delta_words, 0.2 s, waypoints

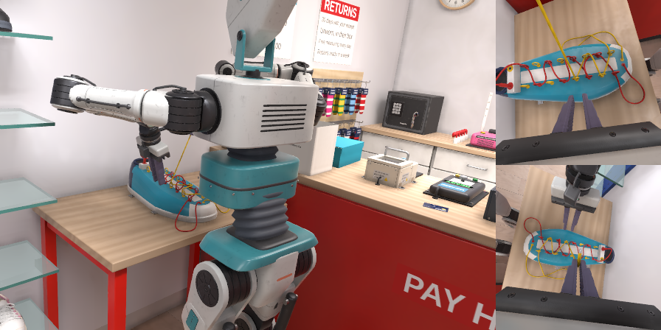R -184 300 1508, -41 91 0, -71 -32 63, 7. L -277 469 1401, 12 93 36, 73 16 -66, 20. Base. Camera 1357, 3 26 96, 100 -10 0

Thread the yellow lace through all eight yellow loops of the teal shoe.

R right 18 up 43 away 20 tipaway 1 tipleft 1 close 7 L right 0 tipaway 0 B500500500
